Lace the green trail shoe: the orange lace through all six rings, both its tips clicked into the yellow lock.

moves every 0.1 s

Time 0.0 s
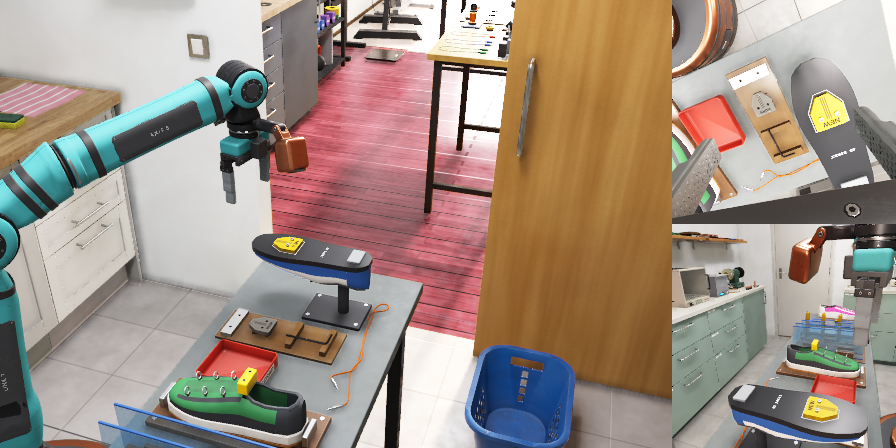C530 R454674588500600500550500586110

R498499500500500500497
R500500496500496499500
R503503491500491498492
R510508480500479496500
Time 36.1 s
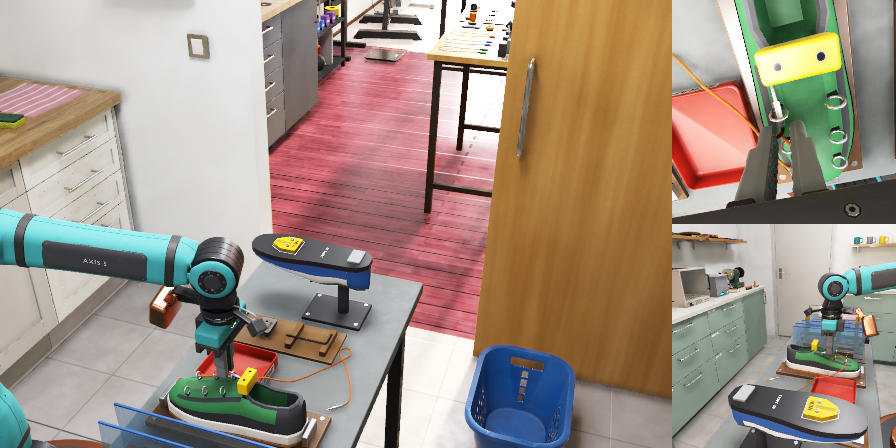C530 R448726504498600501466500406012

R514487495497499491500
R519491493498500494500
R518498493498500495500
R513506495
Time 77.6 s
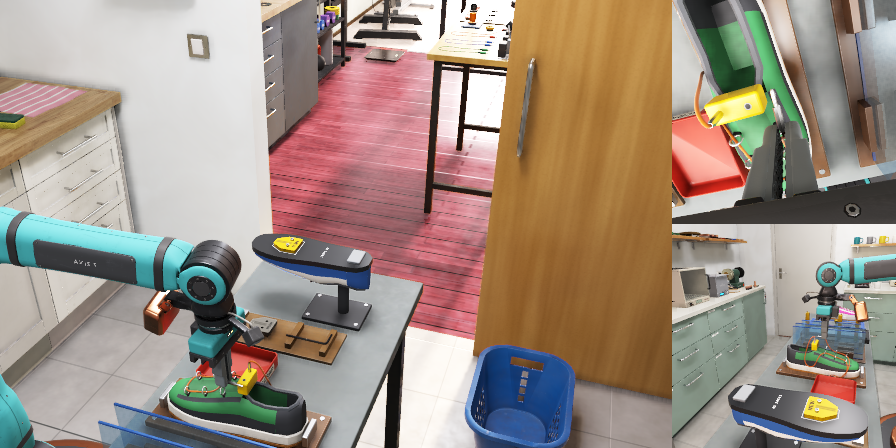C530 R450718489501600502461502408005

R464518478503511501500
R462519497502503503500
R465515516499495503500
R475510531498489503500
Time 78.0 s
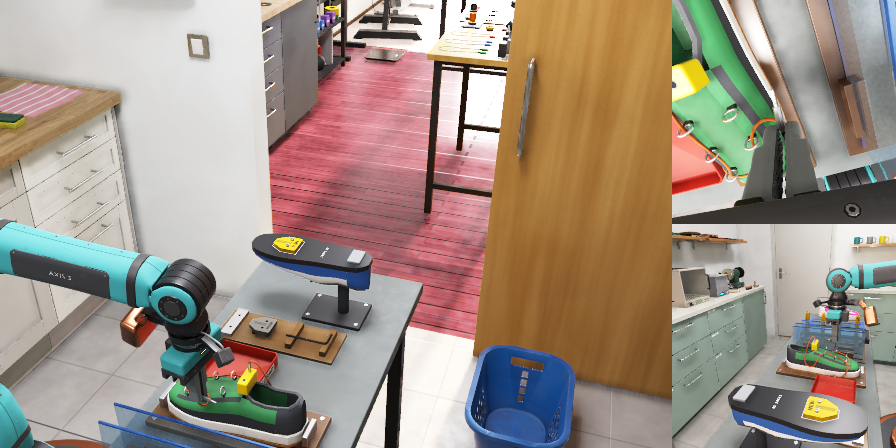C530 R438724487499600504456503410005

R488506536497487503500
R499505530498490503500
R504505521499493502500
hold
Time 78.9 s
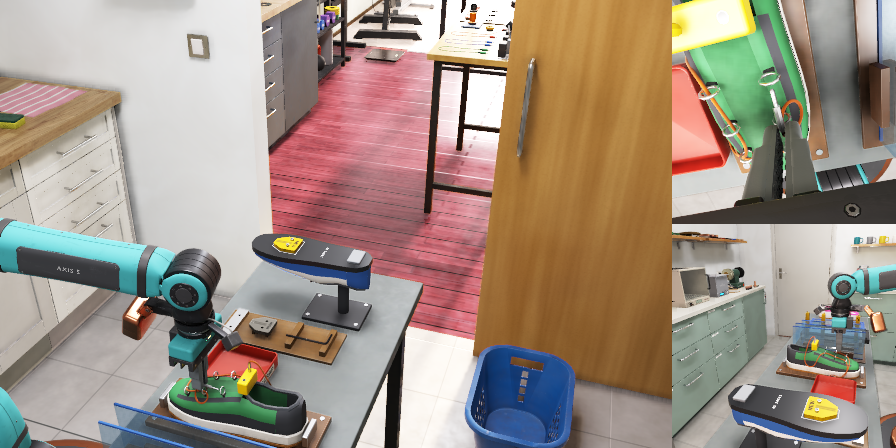C530 R438727496496600501467500406005

R504499498500500501500
R508499497
R509500497
R510500497
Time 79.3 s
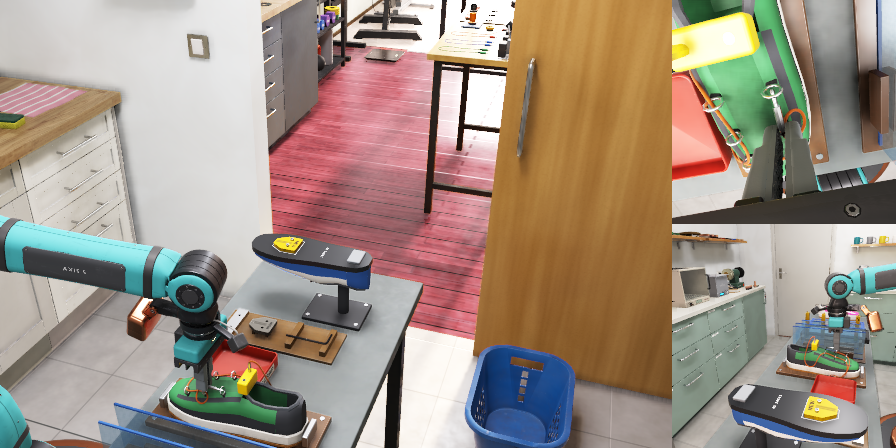C530 R440727495495600502467500406005

R510500497
R510499497
R510499497
R508499497
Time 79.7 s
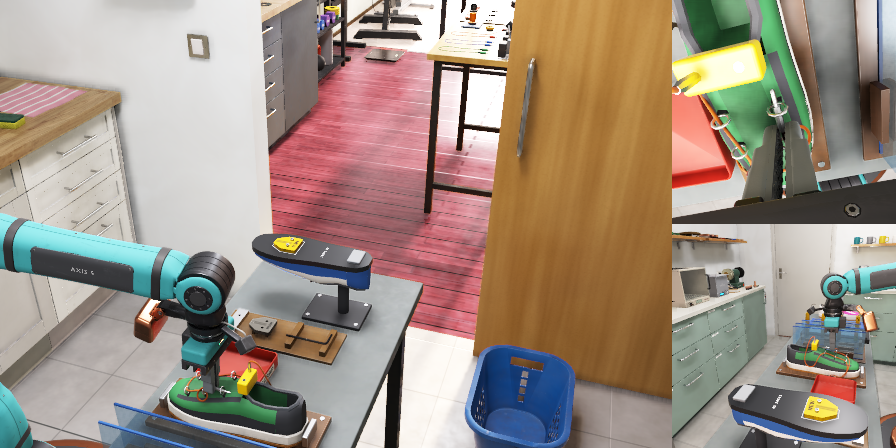C530 R443727494495600502467500406005

R506499498
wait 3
R499499500
hold
hold
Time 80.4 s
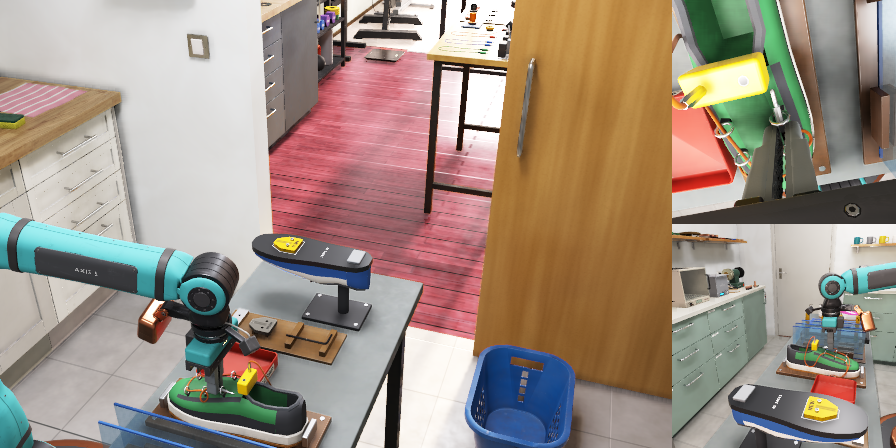C530 R445727494495600501467500406005

R499499500500500500510
R499499500500500500507
hold
hold
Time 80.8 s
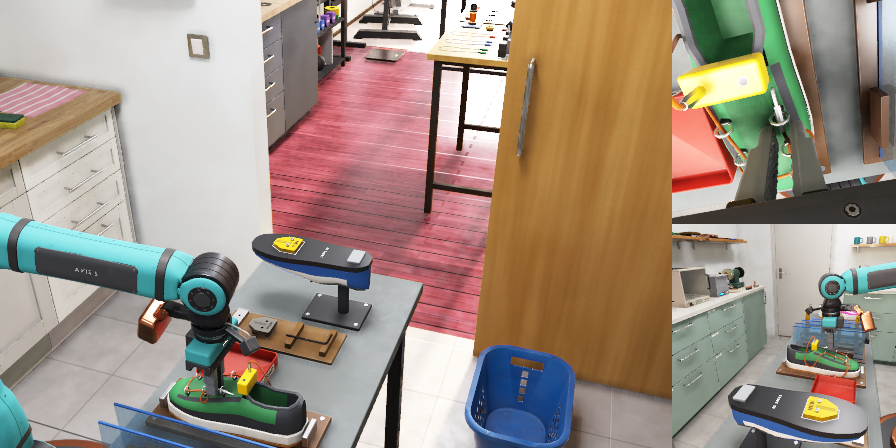C530 R445727494495600502467500406012

R499498500499500498500
R497494501499500495500
R500490500498500493500
R506487498497500491500
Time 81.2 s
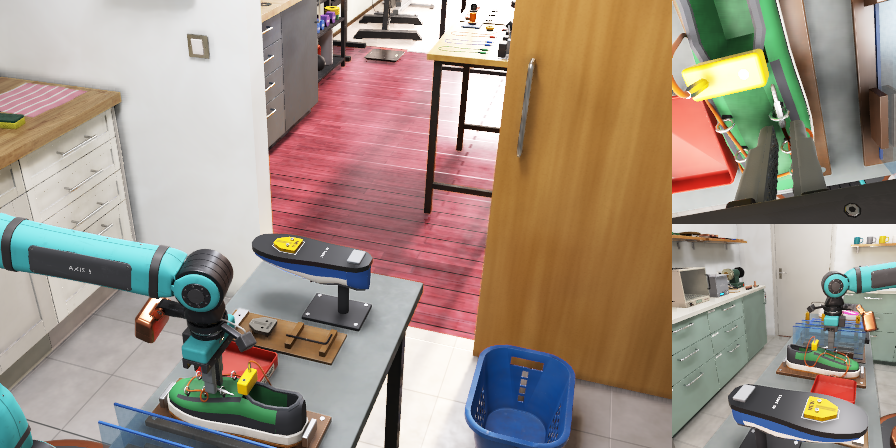C530 R445726494499600500467500406012

R514488495497500492500
R519492493498500493500
R518498494499500495500
R514506495499500496500
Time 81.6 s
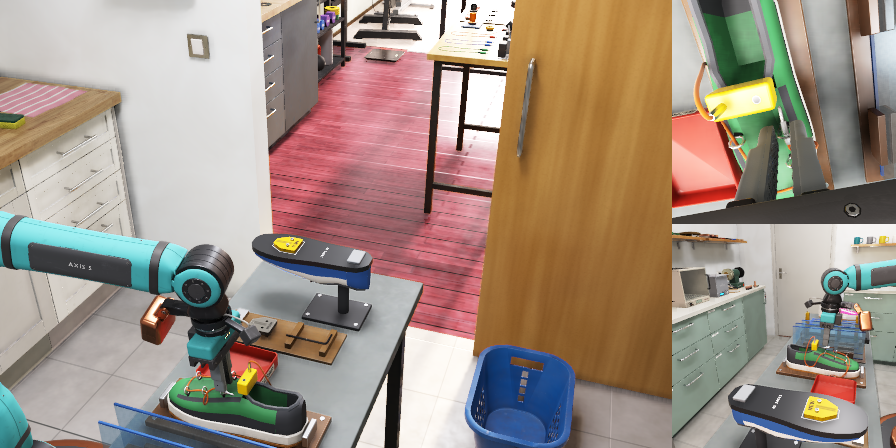C530 R450724492507600498467500406012

R508510497
R504511499
R501508500
hold
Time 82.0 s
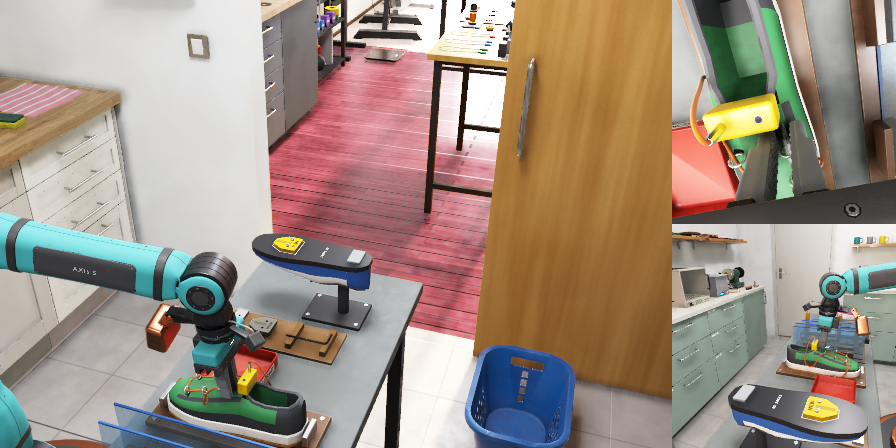C530 R452727491508600497467500406012

R499501500
hold
R499499500500500499488
R499499500
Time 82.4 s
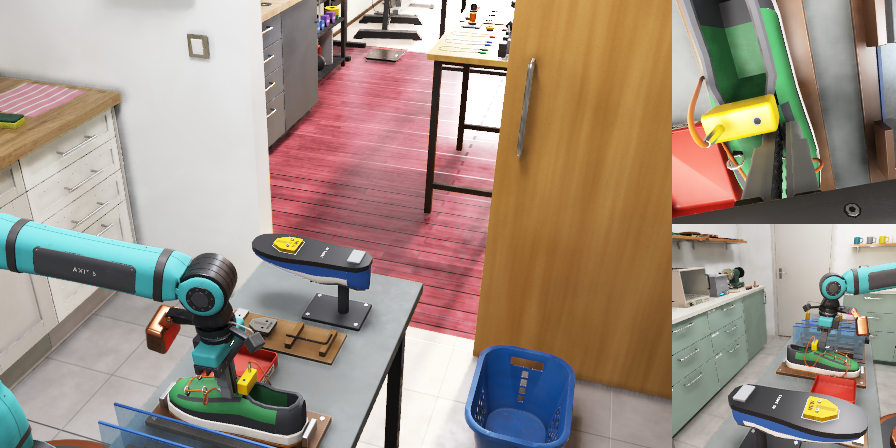C530 R452727491509600497467500406005

hold
hold
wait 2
R500498500497501493500
R500497500495501485500
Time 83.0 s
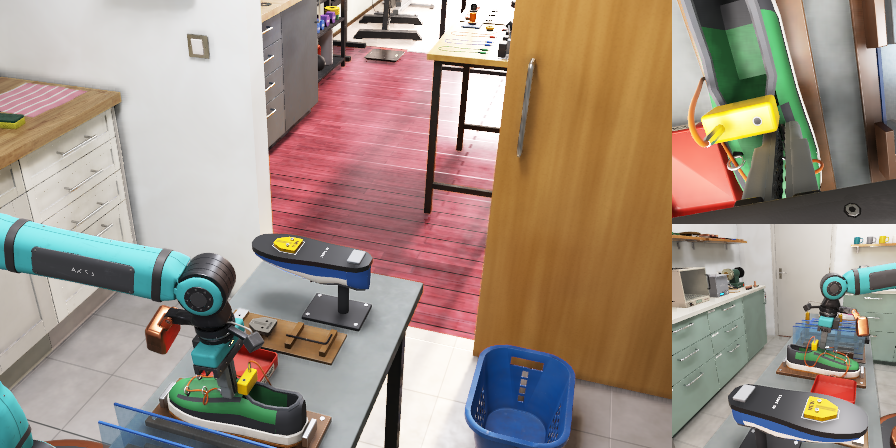C530 R452727491512599496466500406005

R501496499492502478500
R500495500492502475500
R501495499492502474500
R501494499492502474500
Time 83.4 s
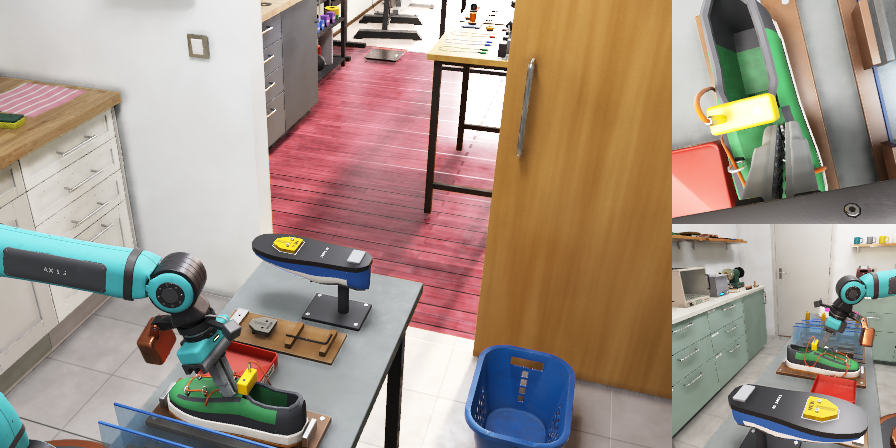C530 R453726491536592486464500407005

R500494499491502474500
R500493499491503475500
R499493500491503475500
R499493500491504476500
